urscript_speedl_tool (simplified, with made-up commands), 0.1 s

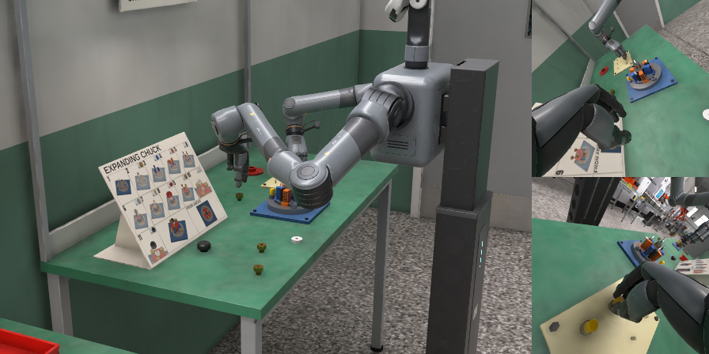R 125 774 2461, 0 100 0, 4 0 -100, 7, tips 16 34 124, 25 59 125, 6 57 125, -13 40 66. L -74 640 1971, 0 100 0, -14 0 -99, 26, tips 16 -25 124, 25 -68 125, 6 -68 125, -13 -40 67. Base. Camera 813, 0 31 95, 100 0 0

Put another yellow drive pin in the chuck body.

right: speedl(in_tool([0.004, -0.001, -0.014, 0.00, 0.00, 0.00]), a=5)
right: rq_move(255)
right: set_thumb([0.001, 0.020, -0.008])
right: set_index([-0.005, -0.010, -0.001])
right: set_middle([0.000, -0.011, -0.006])
right: set_ring([0.000, 0.000, 0.000])
left: speedl(in_tool([0.000, 0.000, 0.000, 0.00, 0.00, 0.00]), a=5)
left: rq_move(186)
left: set_thumb([0.000, 0.000, 0.000])
left: set_index([0.000, 0.000, 0.000])
left: set_middle([0.000, 0.000, 0.000])
left: set_ring([0.000, 0.000, 0.000])
set_base([0.000, 0.000, 0.00])
